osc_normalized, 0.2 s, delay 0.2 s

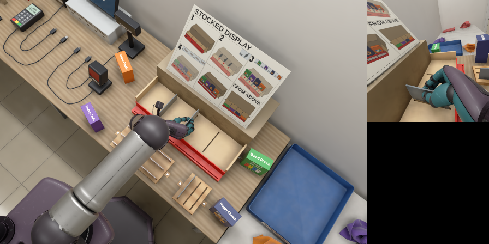R 650 -19 130, 79 -5 -61, -1 -100 8, 0, tips 15 39 124, 21 53 126, 4 53 125, -13 53 121, -28 52 109. Base. Camera 229 -215 1322, 31 17 -94, 61 -79 7

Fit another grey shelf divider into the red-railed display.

[-0.016, 0.004, -0.020, -0.002, 0.032, 0.000, 0.99, 0.000, 0.000, 0.000, 0.000, 0.000, 0.000, 0.000, 0.000, 0.000, 0.000, 0.000, 0.000, 0.000, 0.000, 0.000, 0.000, 0.000, 0.000]
